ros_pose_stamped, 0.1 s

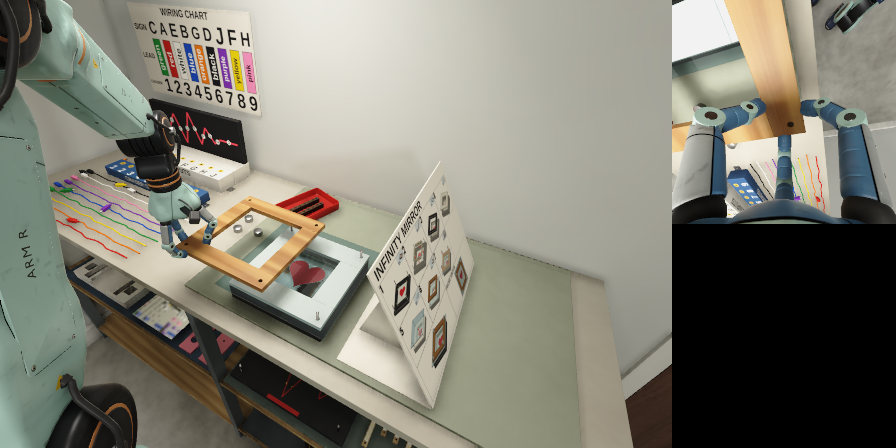R 407 24 976, 0 -6 -100, -23 97 -6, 42, tips 0 -31 146, 24 14 145, -25 15 144. Base. Camera -141 -247 1445, 79 -7 -61, -7 -100 3
pose: {position: {x: 0.4065, y: 0.0240, z: 0.9762}, orientation: {x: 0.117, y: -0.993, z: 0.029, w: 0.002}}
gripper: {position: 0.0422}
thumb: {thumb_x: 0.0000, thumb_y: -0.0308, thumb_z: 0.1457}
index: {index_x: 0.0236, index_y: 0.0143, index_z: 0.1451}
middle: {middle_x: -0.0246, middle_y: 0.0152, middle_z: 0.1439}
base: {forward: 0.0000, left: 0.0000, turn_left: 0.000}

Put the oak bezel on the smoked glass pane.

pose: {position: {x: 0.3884, y: -0.0269, z: 0.9819}, orientation: {x: 0.114, y: -0.993, z: 0.033, w: 0.001}}
gripper: {position: 0.0276}
thumb: {thumb_x: 0.0000, thumb_y: 0.0040, thumb_z: 0.1274}
index: {index_x: -0.0146, index_y: -0.0118, index_z: 0.1144}
middle: {middle_x: 0.0104, middle_y: -0.0056, middle_z: 0.1203}
base: {forward: -0.0001, left: -0.0001, turn_left: 0.000}
